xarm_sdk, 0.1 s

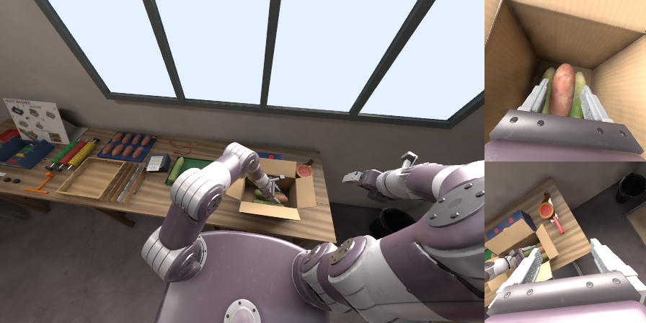R 332 -355 421, 45 -8 -89, -34 -94 -9, 94. L 418 -124 97, -1 -57 -82, -100 0 1, 62. Base. Head 8 53. Camera 17 8 905, 60 8 -80, 14 -99 0
right.set_servo_cartesian([332.1, -354.8, 420.7, -174.2, -26.6, -22.7])
right.set_gripper_position(850)
left.set_servo_cartesian([418.5, -124.3, 96.9, 179.3, -34.8, -89.9])
left.set_gripper_position(561)
base.move(0.0, 0.0, 0.0)
head.move(7.9, 52.7)

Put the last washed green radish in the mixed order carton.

right.set_servo_cartesian([331.4, -354.6, 421.1, -174.2, -26.7, -22.7])
left.set_servo_cartesian([418.8, -119.3, 143.5, 179.4, -34.8, -90.0])
base.move(-0.1, 0.0, 0.0)
